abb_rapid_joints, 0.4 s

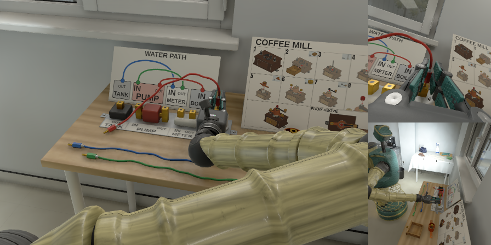R joints 139 71 14 122 -32 60 132, 771 -502 120, 98 -14 10, -14 -99 0, 14. Torso joints 454. Camera -114 -459 619, 83 6 -55, 8 -100 1
MoveAbsJ [138.6,71.0,14.2,121.5,-31.5,60.2,131.5], vmax, fine, tool0;
g_MoveTo 13.6;
Set_torso [453.8];

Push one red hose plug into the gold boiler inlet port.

MoveAbsJ [137.9,70.5,13.6,121.5,-31.8,60.7,132.4], vmax, fine, tool0;
g_MoveTo 0.1;
